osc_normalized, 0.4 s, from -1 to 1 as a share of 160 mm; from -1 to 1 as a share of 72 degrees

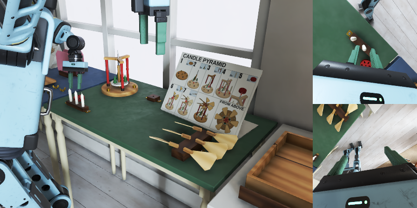R 352 -320 456, 0 0 -100, 0 -100 0, 110. L 204 390 112, -15 -25 -96, -86 51 0, 32. Base. Camera 117 -992 613, 32 86 -41, 94 -34 0

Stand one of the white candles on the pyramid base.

[0.000, 0.000, 0.000, 0.000, 0.000, 0.000, -1.00, -0.013, -0.015, -0.260, 0.000, 0.000, 0.006, 0.47, 0.000, 0.000, 0.000]
